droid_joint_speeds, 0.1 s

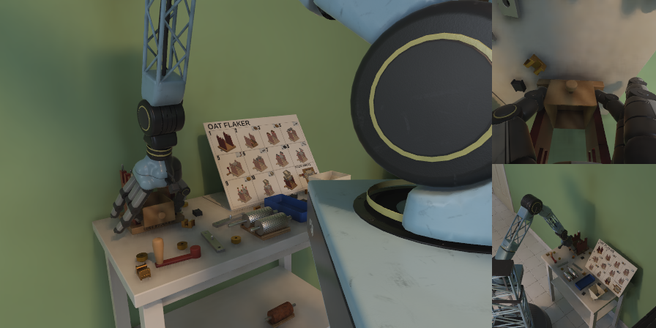R joints 42 38 -4 116 -2 3 -82, 537 -490 855, 24 -29 -93, 78 63 0, 81, tips 0 -59 176, 30 104 173, 0 45 178, -30 99 175. Torso joints 505. Base. Camera 216 295 1155, 9 -97 -22, -100 -9 -4

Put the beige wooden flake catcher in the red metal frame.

[0.00, 0.00, 0.00, 0.00, 0.00, 0.00, 0.00, 0.46, 0.000, 0.000, 0.000, 0.000, 0.000, 0.000, 0.000, 0.000, 0.000, 0.000, 0.000, 0.000, 0.000, 0.000, 0.000, 0.00]
